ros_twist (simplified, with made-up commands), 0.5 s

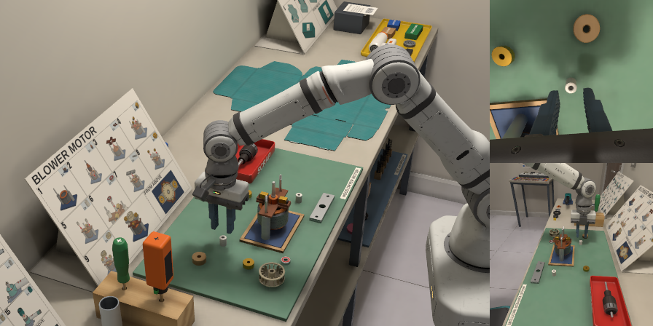R 655 112 67, 0 0 -100, 97 -26 0, 28. Camera 421 1345 1067, 12 -82 -55, -99 -14 0

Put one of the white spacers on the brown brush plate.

twist: {linear: {x: -0.001, y: 0.000, z: -0.074}, angular: {x: 0.00, y: 0.00, z: 0.00}}
gripper: {position: 0.028}
